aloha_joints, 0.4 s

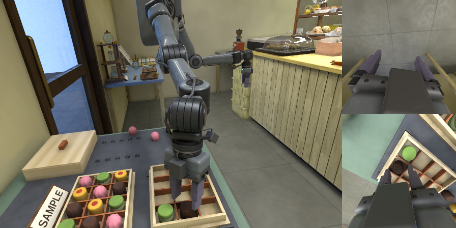R joints 22 50 62 30 27 -78 21, 185 -889 993, -6 -10 -99, -86 50 0, 48. L joints 19 2 4 78 1 -97 -5, 541 285 939, 0 0 -100, 0 -100 0, 94. Torso joints 599. Base. Camera 230 -1260 1369, -16 91 -39, 99 14 -8
[0.333, 0.027, 0.069, 1.367, 0.019, -1.700, -0.093, 1.00, 0.388, 0.878, 1.087, 0.530, 0.464, -1.366, 0.370, 0.51, 0.599, 0.000, 0.000, 0.000]

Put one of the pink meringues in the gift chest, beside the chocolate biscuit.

[0.332, 0.027, 0.070, 1.367, 0.018, -1.700, -0.093, 1.00, 0.116, 0.610, 1.098, 1.105, 0.726, -1.661, 0.199, 0.51, 0.600, 0.000, 0.000, 0.000]
